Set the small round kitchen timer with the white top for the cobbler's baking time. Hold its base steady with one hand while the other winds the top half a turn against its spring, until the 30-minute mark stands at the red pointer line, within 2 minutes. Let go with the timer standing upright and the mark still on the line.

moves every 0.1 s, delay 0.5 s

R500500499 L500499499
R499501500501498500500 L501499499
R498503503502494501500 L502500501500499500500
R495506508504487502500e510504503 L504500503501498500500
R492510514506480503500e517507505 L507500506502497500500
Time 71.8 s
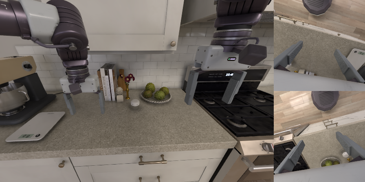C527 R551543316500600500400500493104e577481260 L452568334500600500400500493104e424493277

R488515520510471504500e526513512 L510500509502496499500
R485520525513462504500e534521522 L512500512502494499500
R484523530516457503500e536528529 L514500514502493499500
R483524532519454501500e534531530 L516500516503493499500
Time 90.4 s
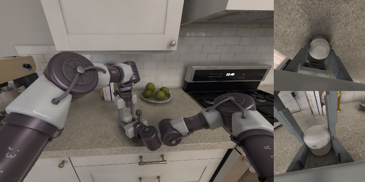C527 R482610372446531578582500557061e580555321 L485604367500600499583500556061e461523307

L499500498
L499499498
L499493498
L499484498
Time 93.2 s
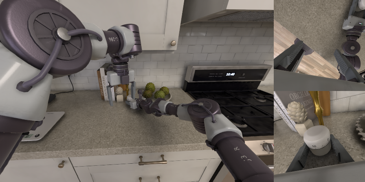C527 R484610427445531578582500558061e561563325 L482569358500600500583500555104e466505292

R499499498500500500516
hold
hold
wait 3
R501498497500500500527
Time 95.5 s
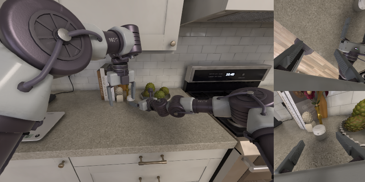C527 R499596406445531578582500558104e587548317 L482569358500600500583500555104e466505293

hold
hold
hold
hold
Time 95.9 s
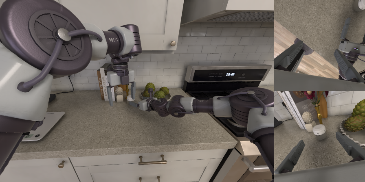C527 R499597406445531578582500558104e587548317 L482569358500600500583500555104e466505293

hold
hold
hold
hold
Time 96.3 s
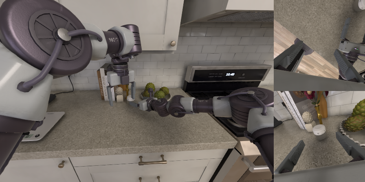C527 R499597406445531578582500558104e587548317 L482569358500600500583500555104e466505293

hold
hold
hold
hold
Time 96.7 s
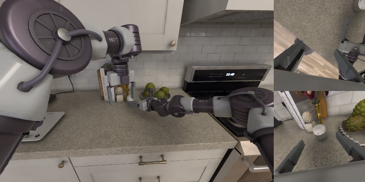C527 R499597406445531578582500558104e587548317 L482569358500600500583500555104e466505293

hold
hold
hold
hold
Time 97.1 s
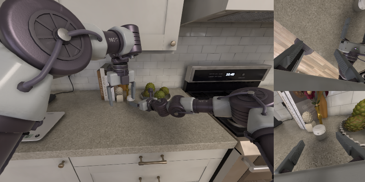C527 R499597406445531578582500558104e587548317 L482569358500600500583500555104e466505293

done
